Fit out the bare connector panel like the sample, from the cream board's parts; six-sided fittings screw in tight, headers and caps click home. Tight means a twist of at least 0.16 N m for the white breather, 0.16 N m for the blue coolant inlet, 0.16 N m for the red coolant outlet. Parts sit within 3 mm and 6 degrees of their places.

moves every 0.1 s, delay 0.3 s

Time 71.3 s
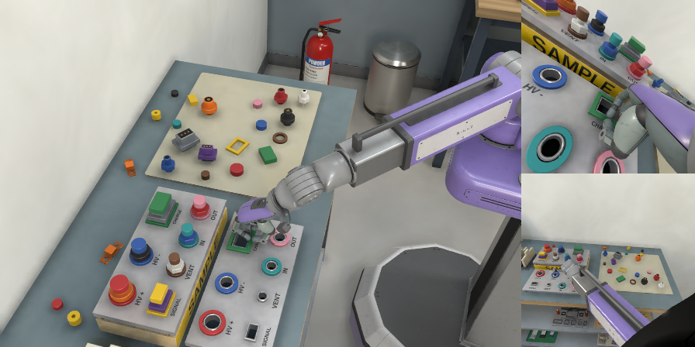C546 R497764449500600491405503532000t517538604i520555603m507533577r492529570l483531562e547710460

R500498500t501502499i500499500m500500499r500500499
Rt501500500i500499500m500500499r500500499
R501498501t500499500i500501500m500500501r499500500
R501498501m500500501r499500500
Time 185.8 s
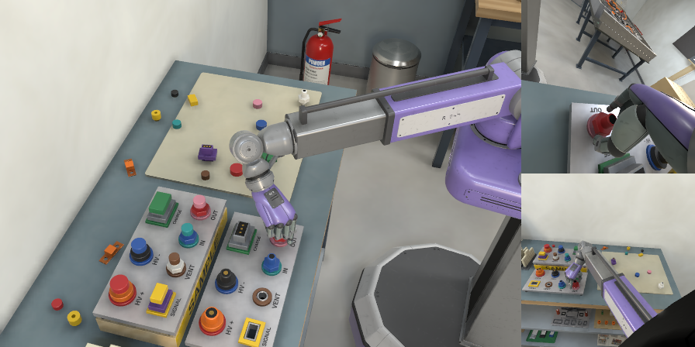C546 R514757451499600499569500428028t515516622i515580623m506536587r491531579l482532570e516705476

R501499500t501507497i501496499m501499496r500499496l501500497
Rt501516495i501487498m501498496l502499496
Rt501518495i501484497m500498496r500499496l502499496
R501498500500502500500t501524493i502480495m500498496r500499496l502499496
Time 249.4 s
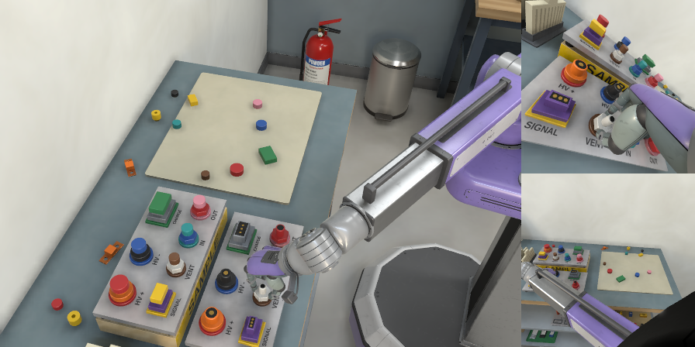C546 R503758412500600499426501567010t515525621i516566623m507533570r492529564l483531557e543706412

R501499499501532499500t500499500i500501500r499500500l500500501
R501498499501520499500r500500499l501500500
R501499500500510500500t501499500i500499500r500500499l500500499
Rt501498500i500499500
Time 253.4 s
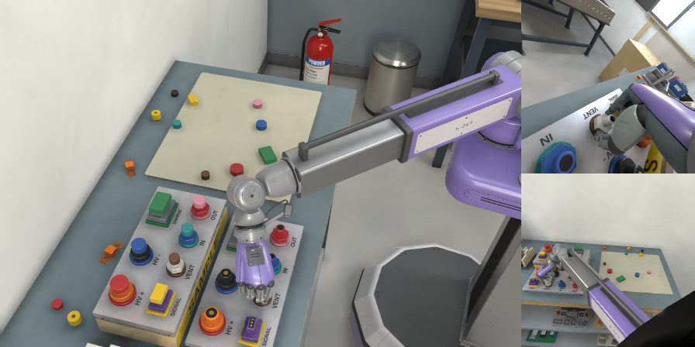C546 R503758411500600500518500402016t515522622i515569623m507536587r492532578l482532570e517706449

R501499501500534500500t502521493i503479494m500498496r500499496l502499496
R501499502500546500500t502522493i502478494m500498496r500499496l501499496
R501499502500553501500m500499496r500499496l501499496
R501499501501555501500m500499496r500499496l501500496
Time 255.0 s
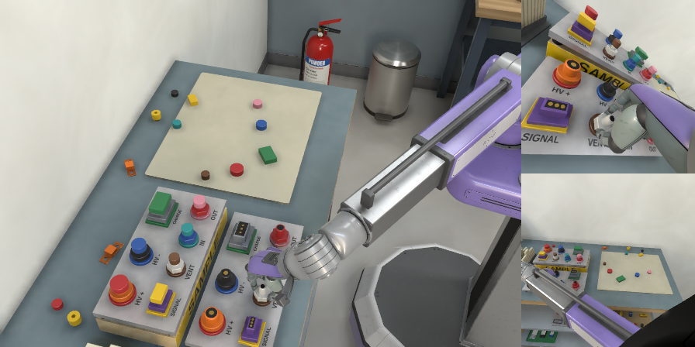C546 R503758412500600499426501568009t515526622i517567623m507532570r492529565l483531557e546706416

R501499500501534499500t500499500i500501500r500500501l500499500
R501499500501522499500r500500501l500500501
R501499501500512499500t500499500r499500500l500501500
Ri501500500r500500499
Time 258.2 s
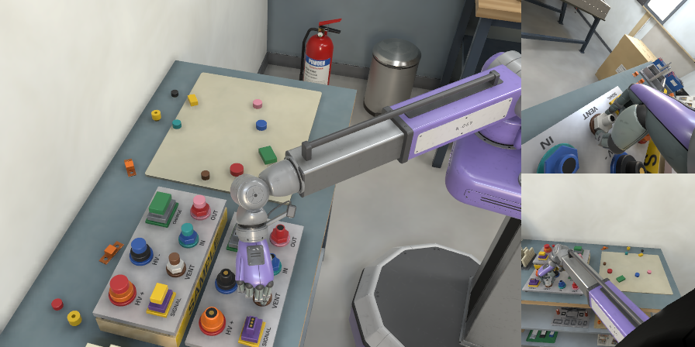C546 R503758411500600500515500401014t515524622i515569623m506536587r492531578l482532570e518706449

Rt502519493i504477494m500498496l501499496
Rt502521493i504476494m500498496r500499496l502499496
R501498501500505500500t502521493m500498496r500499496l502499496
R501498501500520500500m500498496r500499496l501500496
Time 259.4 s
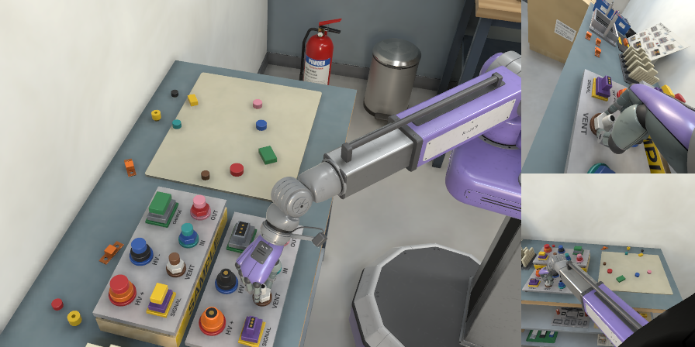C546 R503758412502600501429501430009t515526621i516567623m507532575r492529568l484530559e539706448

R501499500502559501500
R501499500502560501500m500501498r500501498
R502499500501560500500
R502499500501559500500
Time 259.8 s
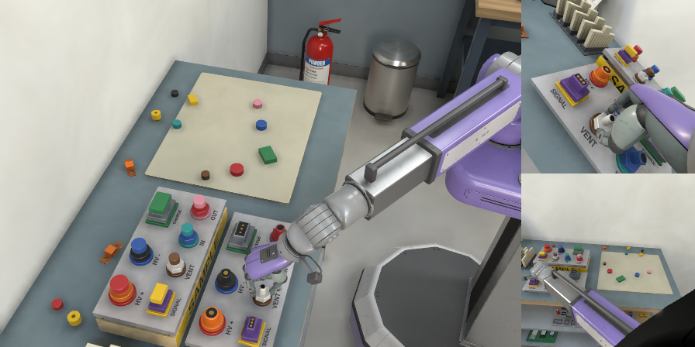C546 R503758412501600499400501505008t515526622i517567623m507532572r492528565l483531557e550706433

R501499500501559500500
R501498500501550500500
R501498500501540499500
R501498500501528499500t505521493
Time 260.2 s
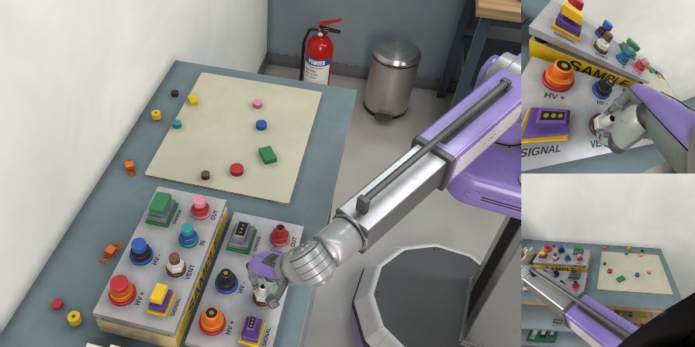C546 R503758412500600499438501578009t515526622i517567623m507533570r492529564l483531556e544706413

R501498500501520499500
R501498500500516499500
R500498500500514499500
R500498500500509500500
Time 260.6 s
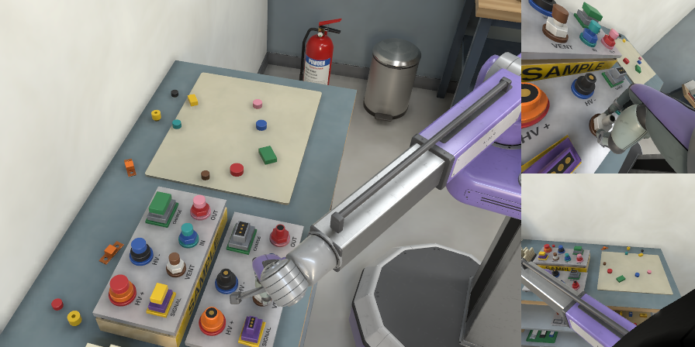C546 R503758412500600500485500599009t515526622i517567623m507533570r492529564l483531556e531706403

R500498500500504500500
hold
hold
R501498500500498500500t503512496i501487497
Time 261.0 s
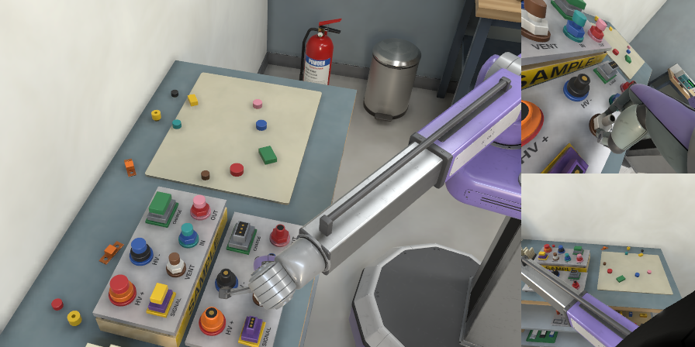C546 R503758412500600500501500600009t515526622i517567623m507533570r492529564l483531556e526706401

R501498500500497500500t500501500i500499500r500500499
R500499500500496500500t500499500i500501500r500500501
R500499501500497500500r499500500
R501499501500498500500t500499500i500499500r500500499
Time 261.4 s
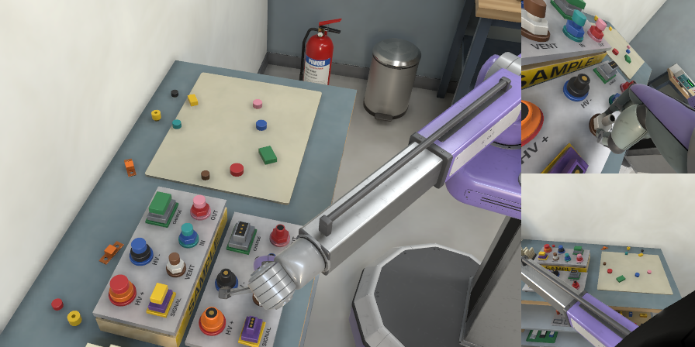C546 R504758412500600500500500600010t516526622i517568623m507533570r492529564l483531556e526706401

Rt500499500i501500500r500500499
Rt500495500i501504500
Rt500494500i500507500m500501508r499501506l500500506
Rt500496500i499506499m500502509r499501507l500499508
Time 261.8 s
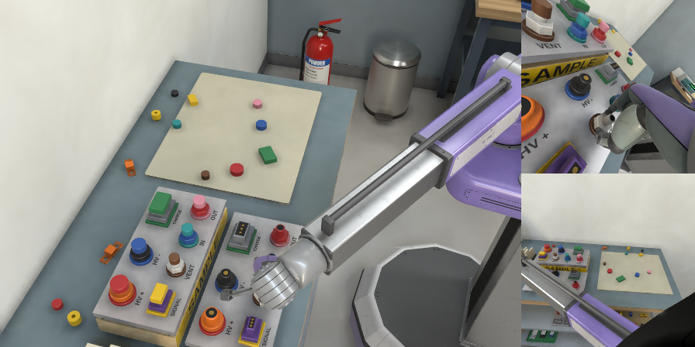C546 R504758412501600501497499600012t515524622i517570623m507533570r492529565l483531556e527706401

Ri498503499m499502509r499501504l499500506
Rm499502508r500501503l500500506
Rm500501503r500501503l500500505
Rm500501503r500501503l500500505
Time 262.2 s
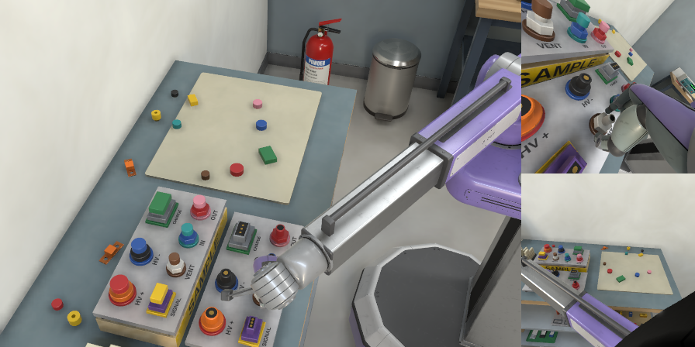C546 R504758412501600501497500600021t515519622i516576623m507534578r492530571l483531562e527706401

R500499501499499500500m500501503r499501503
R500499501499498500500l500501502
R500499501500486500500m500501502r500500502l500501502
R501499501500472500500m500500502
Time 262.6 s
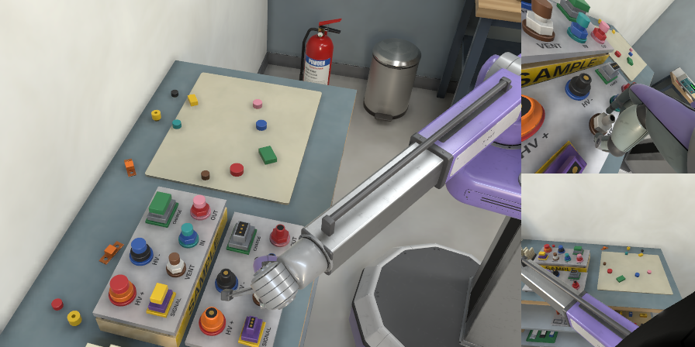C546 R503758412501600500496500600022t515519622i515576623m507536584r491531576l482531568e527706401

R501499501500459500500l500501502
R501498501500451501500
R501499501499447501500
R501499501499445500500
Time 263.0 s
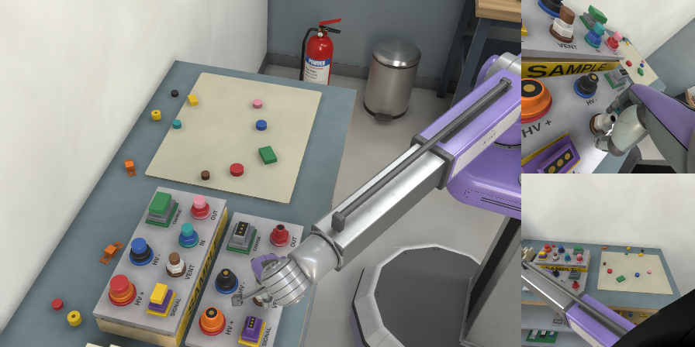C546 R503758412501600500462500592023t515519622i515576623m507536587r491531578l482531570e535706405

R500499501499445500500
R501499500499446501500
R501499501499446501500
R501499501499446501500t500501500
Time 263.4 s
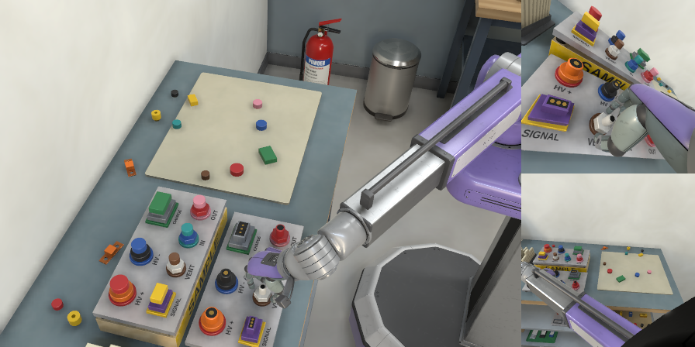C546 R503758412502600500413501549023t515519622i515576623m506536587r491531578l481532570e546706416

R500499501498453501500t500504500i500496500
R500498501498463501500t500505500
R500498501499476500500
R500499501499487500500t500504500
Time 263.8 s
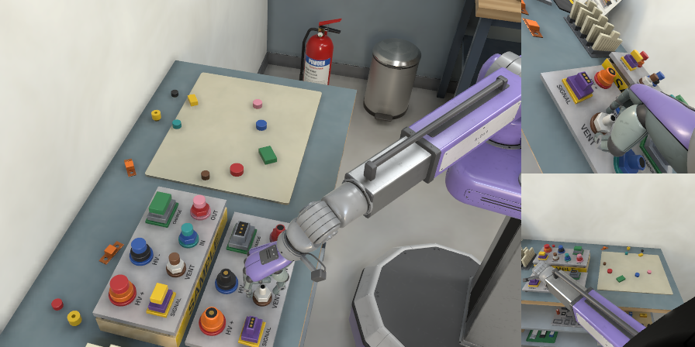C546 R503758412501600501403501475022t515519622i515576623m506536587r491531578l481532570e549706435

R500500500499494500500t500503500i500498500
Rt500504500
R501499501t500499500
hold
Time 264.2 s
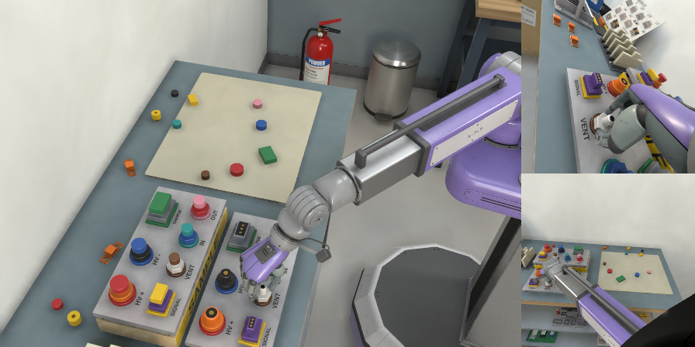C546 R503758412500600500415500447015t515524622i515572623m507536587r491531578l481532570e546706443

hold
R500499501500501500500
R500499501500502500500i500499500
R501499501500508500500
R501499501500514500500t500501500i500503501
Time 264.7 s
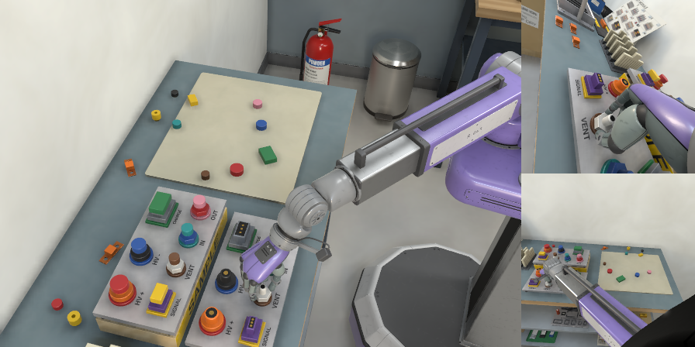C546 R503758412500600500416500446015t515523622i516571623m507536587r491531578l481532570e545706444

R501499500500517500500t500507499i500498500m500500499r500500499l501500499
R501499500500518500500t501516496i501488498m500499496r500499496l501500497
R500499501500518500500t502524492i502477495m500498496l502499496
R500498501500519501500t503524492m500498496r500499496l502499496
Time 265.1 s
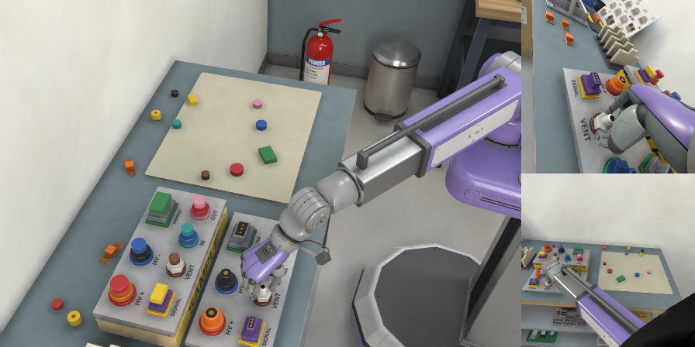C546 R503758412501600500409500458015t515524622i516572623m506536587r491531578l481532570e548706441

R500498501500519501500i503479495m500498496r500499496l502500496
R501499501501519500500i503480495m500498496r500499496l501500496
R501499501501519500500m500499496r500499496l501499496
R500498501500519500500t505523492m500499496r500499496l501499496
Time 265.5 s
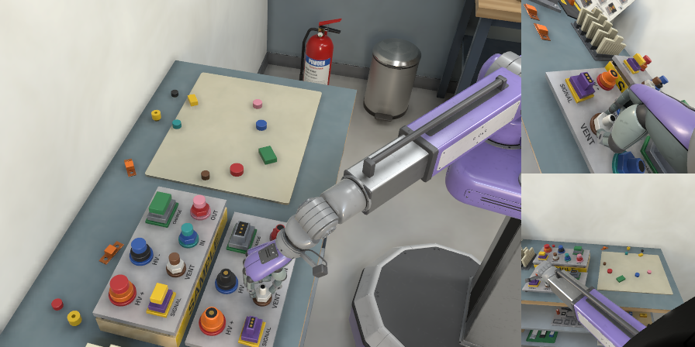C546 R503758412500600500402500480010t514526622i515568623m507534583r492531575l483531566e550706436

R500498501500519500500m500499496r500499496l501500497
R501499502500518500500m500499496r500499496l500500498
R501499502500519500500t507523492m500499496r500499496l500500498
R501499502501519500500
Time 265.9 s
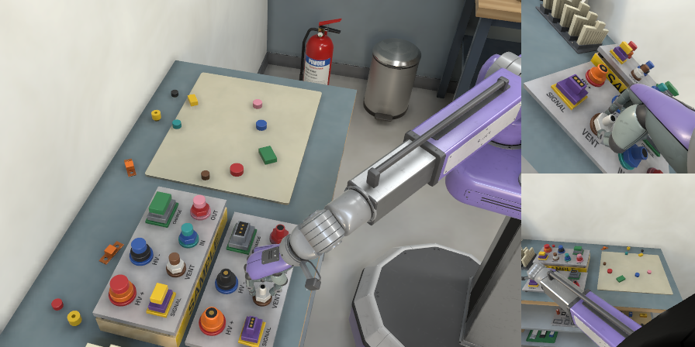C546 R503758411500600500400500508009t512527622i516569623m507533578r492529570l484530561e551706430

R501499501501519500500t508523492m500500497r500500497l500501499
R501499502500519500500
R501498502500515499500t511523492m500501498r500501497
R501498502500510499500
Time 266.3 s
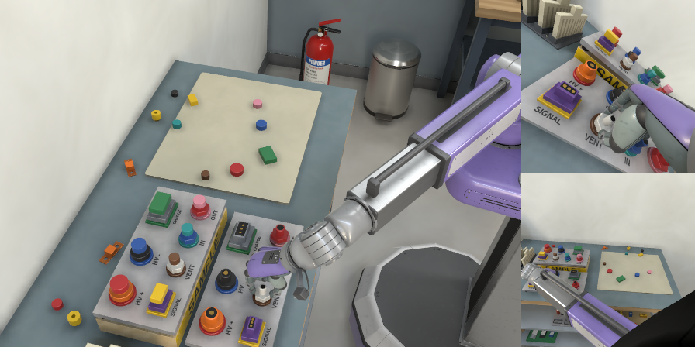C546 R503758411500600500406500533008t511527622i516569623m507532573r492528566l483530558e550706423

R501499502501507500500
R501499501500499500500
Rt513524491m500500499
hold
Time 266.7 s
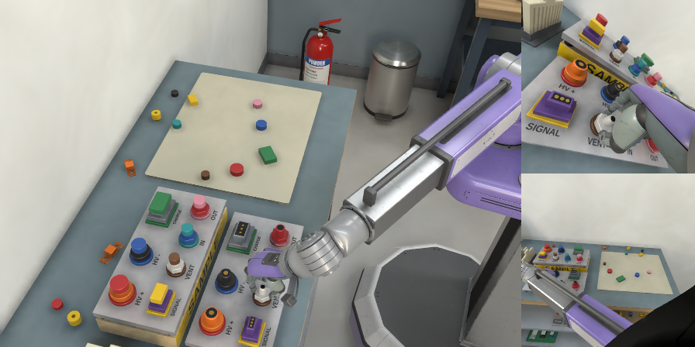C546 R503758411500600500415500552009t510527622i517568623m507532571r492529564l483531557e547706417

hold
Rt514524491
Rt511518494i501485496
R501498501t504506499i500495499r500500499
Rt499500500i499500500r500500501
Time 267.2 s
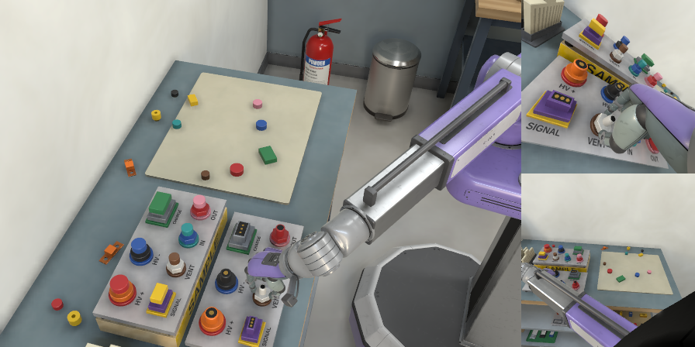C546 R503758411500600500413500550009t510527622i517569623m507533570r492529564l483531557e548706418

R500498501t500499500i499500500r499500500
Ri500501500r500500499
Rt501499500r500500499
Rt501498500i500502500
Rt503494500i500505500m500501505r500500503l500500503
Rt504494500i499505500m500502509r499501507l500500504
Rt504497500m500502509r499501505l500500509
Ri499500500m500503508l500500505
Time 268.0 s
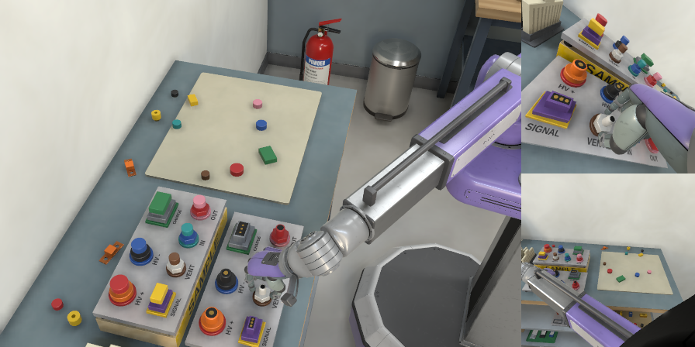C546 R503758412500600500414500550013t510524622i517572623m507532570r492529565l483531557e547706418

Rt502501500i499499500m499502507r500501503l500500504
R501495501t501501500m499501506r500501503
R501488501r500501503l500501502
R501480501r500501503l500501502
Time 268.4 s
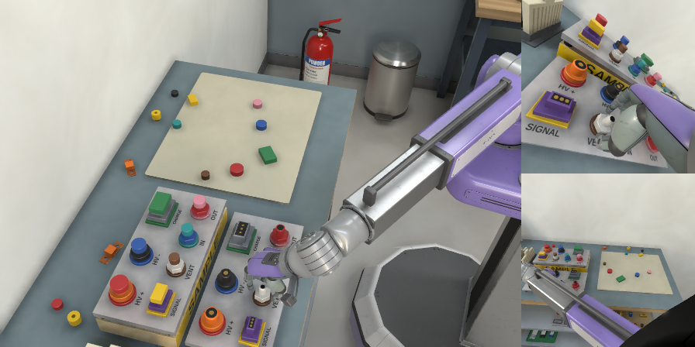C546 R503758412500600500414500551022t514519622i516576623m507535580r492530571l482531564e547706418

R500474500m500501501r500501503l500501502
R499473505t500496500i499504500r500500503l500501505
R498477513500499500500
R496484528500497500500t500497500i500503500
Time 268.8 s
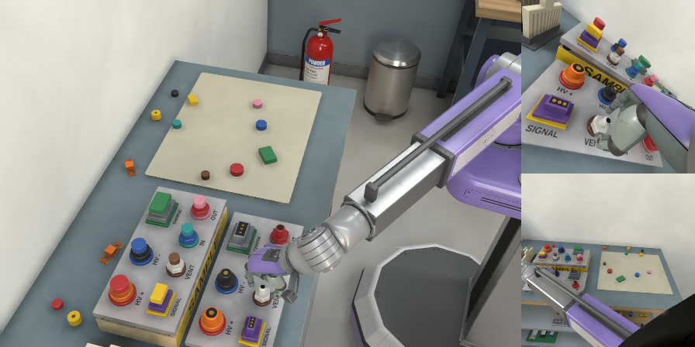C546 R503754412500600500414500551021t515520622i515575623m506536586r492531575l482531566e548702418

R494489544500495500500
R492493556500494500500
R490497562500493500500
R489500566500493501500
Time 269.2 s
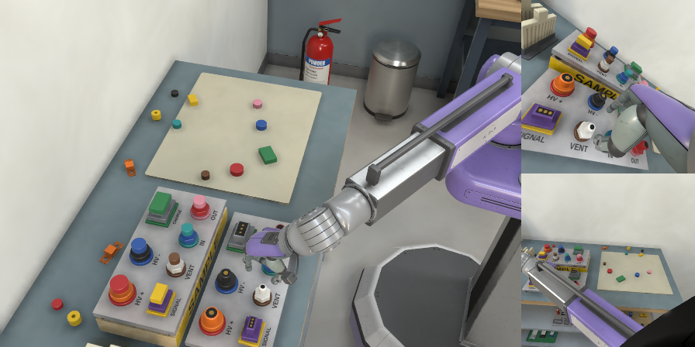C546 R502745417500600500413500549027t515516622i515579623m506537586r492531578l482532570e547695424

R490502567500493501500
R491504567500493500500
R490505567501493500500
R490506567501493500500
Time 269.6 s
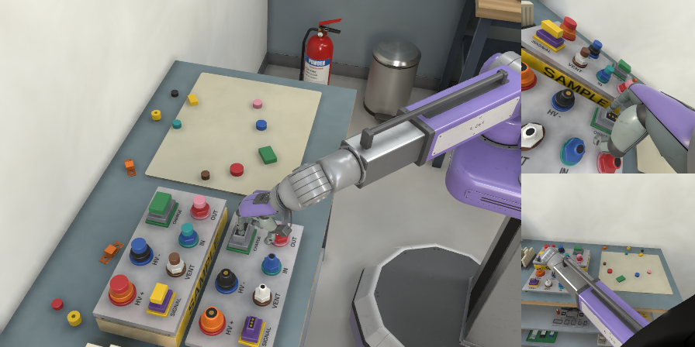C546 R498743442500600499408501540027t515516622i515579623m506537586r492531578l482532570e546693448

R490507566500493501500
R490509565500493501500
R490511565501493501500
R491513561501493500500
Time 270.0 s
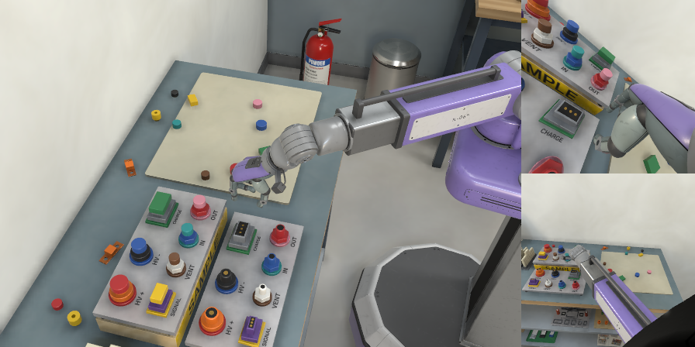C546 R493746469501600500405501530027t515516622i515579623m506537586r492531578l482532570e544695474

R493513554500494500500
R494513545500496500500
R496514535501497500500
R497513523501498501500
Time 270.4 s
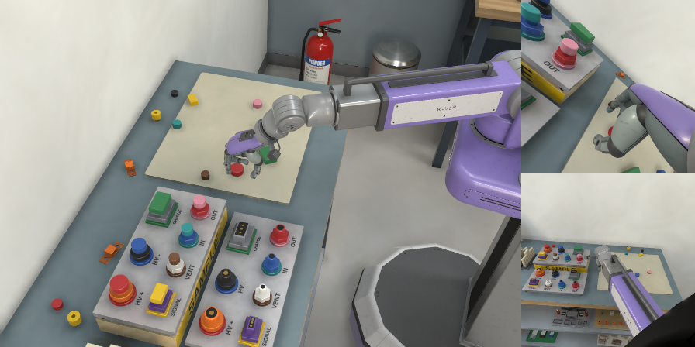C546 R489750495500600500402500520027t515516622i515579623m506537586r492531578l482532570e541699498

R499510512500499501500
R500506506
R501502502
hold
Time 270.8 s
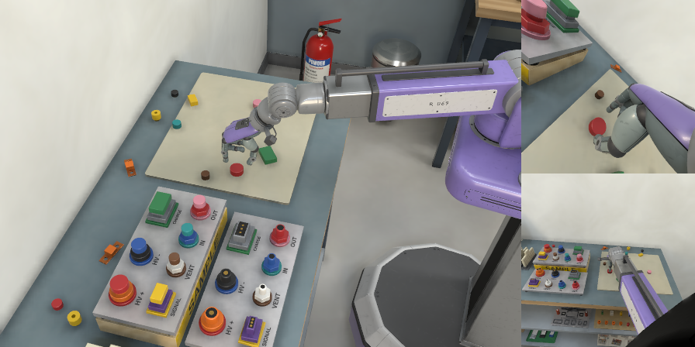C546 R486757511500600500401500515027t515516622i515579623m506537586r492531578l482532570e539705512

hold
hold
R500503500500499500500
R500508500t500502500
R500511500500499500500t500506500i499497500
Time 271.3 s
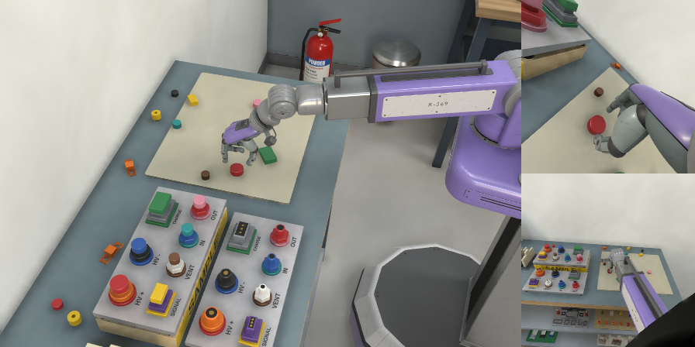C546 R486758512500600500401500515027t515516622i515579623m506537586r492531578l482532570e539706512

R500511500t500505500i499493500
R501509500i500491500
R501505500t500503500
Ri500497500
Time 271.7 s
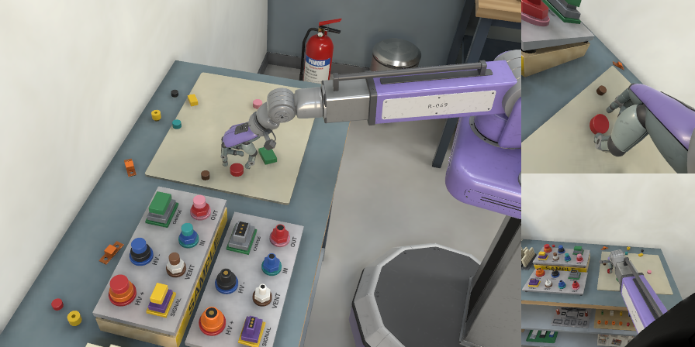C546 R485763511500600500401500513021t515521622i515576623m506537586r492531578l482532570e539710512

R501500501t500499500i500496500
Rt501504499i501490499m500499499r500500498l500500499
Rt501510498i502486498m500498496r500499496l501499496
R501498500t501513497l502499496
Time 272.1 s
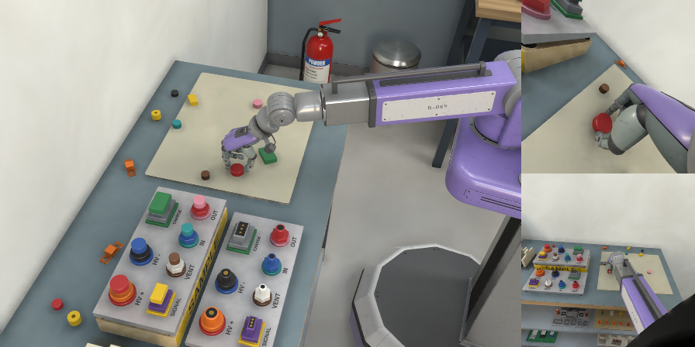C546 R485764511500600500401500513017t515521622i515570623m506537586r492531578l482532570e539711512

R501492500t501515496i501488498m501498496r500499496l502500496
R500484499t501515496m501498496r500499496l502500496
R500474492i502487497m500499496r500499496l501499496
R500467481t501514497m500499496r500499496l501499496
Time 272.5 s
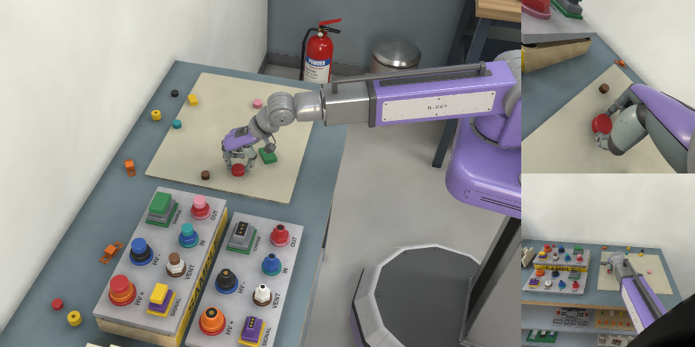C546 R486764511500600500401500513015t515521622i515567623m506535583r492530575l483531566e539711512

R498465465500499500500m500499496r500499496l500499496
R497467451m500499496r500499496
R496472441500499500500m500499496r500499496l500500498
R496477437t502514497m500499496r500499496l500501498
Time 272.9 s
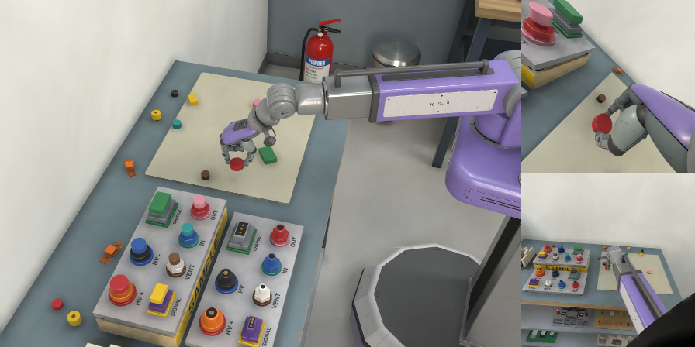C546 R485751503500600500401500513014t515521622i515567623m507533578r492529570l484530560e538700505

R496482435
R496485434499499500500m500500497r500500497
R495488434
R495489434
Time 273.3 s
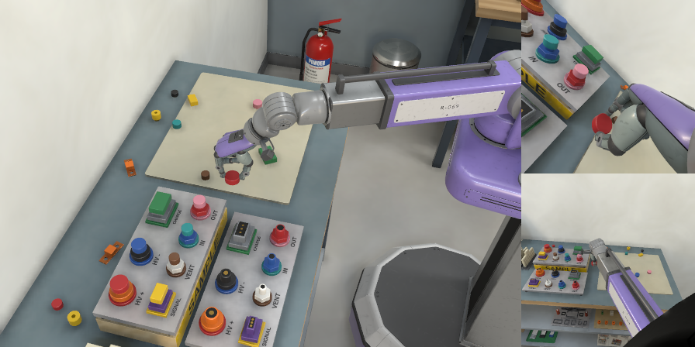C546 R483742481500600501401500512014t515521622i516567623m507532573r492528567l483531558e536693490

R496492433500499500500
R496494433
R496496433499498500500
R495498433
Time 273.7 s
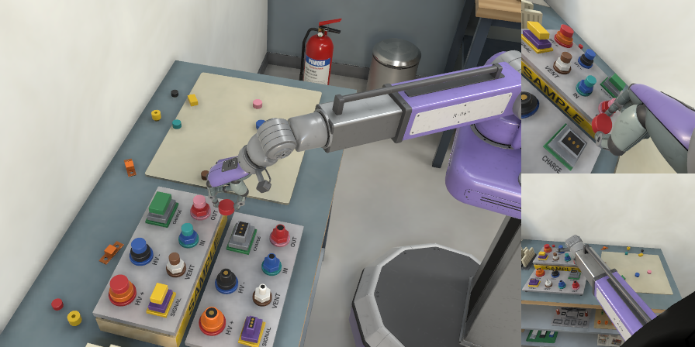C546 R481738453500600501401500511014t515521622i516567623m507532571r492528565l483531557e533689466

R496501434
R496505436
R496508442
R497511450499499501500
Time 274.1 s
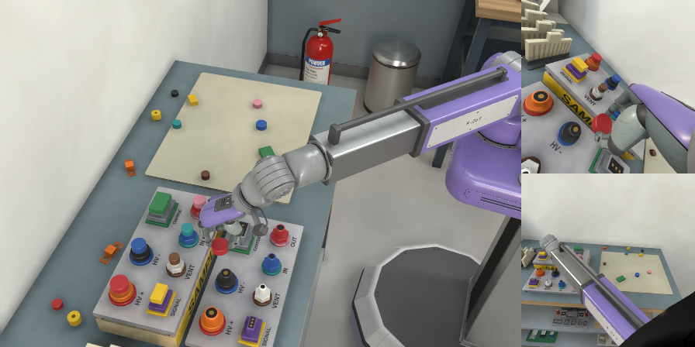C546 R479737421501600501400501510014t515521622i516567623m507532571r492528565l483531557e528688435

R498515463
R499518476500499500500
R500516488
R500511497
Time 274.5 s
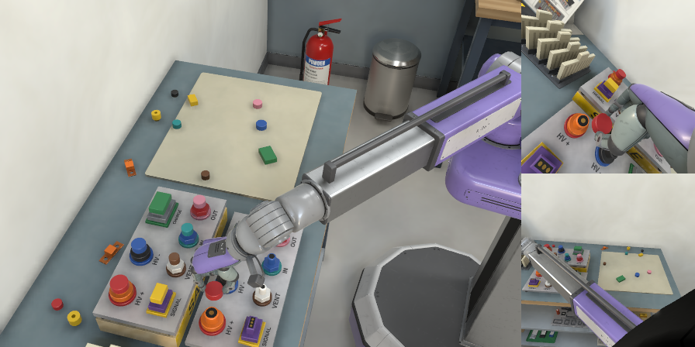C546 R477742399500600500400500509014t515521622i516567623m507532571r492528565l483531557e526692416

hold
hold
R501499501
hold
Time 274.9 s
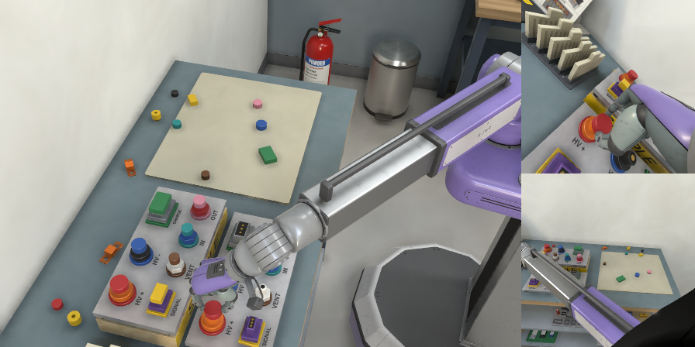C546 R477747396500600501400500508014t515521622i516567623m507532571r492528565l483531557e525696413

hold
R499500501
R497501502
R497502502
hold
R501501501
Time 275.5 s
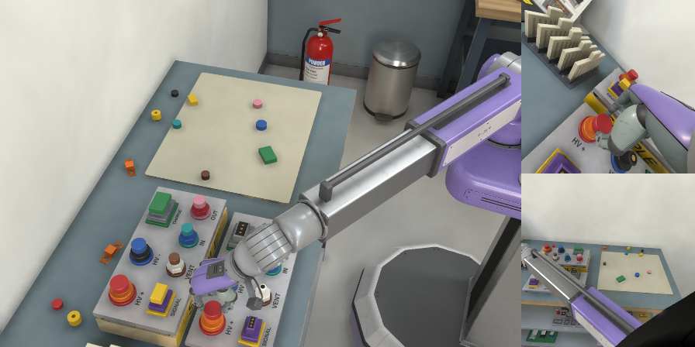C546 R477748396500600500400500508014t515521622i516567623m507532571r492528565l483531557e525697413

R501501501
R501503501
R500503501
R500503500
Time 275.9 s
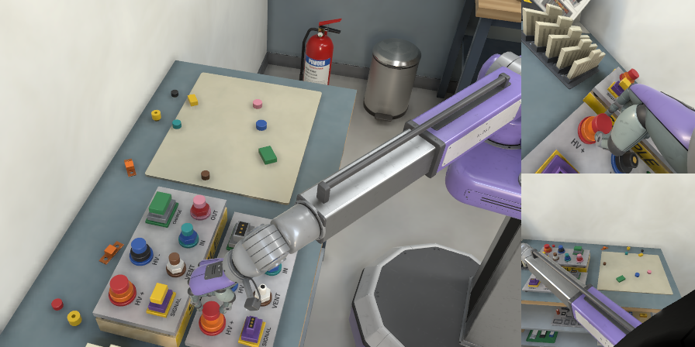C546 R476749396500600500400500508014t515521622i516567623m507532571r492528565l483531557e524698413

R501503500
R501503501
R501503501
hold
